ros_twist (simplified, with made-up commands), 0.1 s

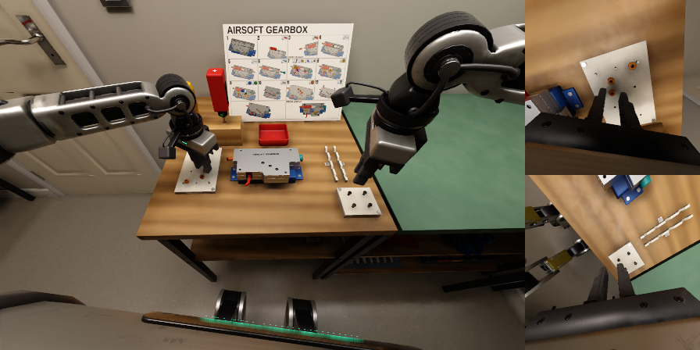R 360 -160 152, 0 0 -100, 96 -27 0, 18. L 438 210 40, 0 0 -100, 39 92 0, 24. Base. Head 6 52. Camera 115 8 437, 61 6 -79, 11 -99 0

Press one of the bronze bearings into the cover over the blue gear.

right_twist: {linear: {x: 0.000, y: 0.000, z: 0.000}, angular: {x: 0.00, y: 0.00, z: 0.00}}
right_gripper: {position: 0.018}
left_twist: {linear: {x: -0.001, y: -0.004, z: -0.036}, angular: {x: 0.00, y: 0.00, z: 0.00}}
left_gripper: {position: 0.024}
cmd_vel: {linear: {x: 0.000, y: 0.000}, angular: {z: 0.00}}
head: {pan: 0.00, tilt: 0.00}
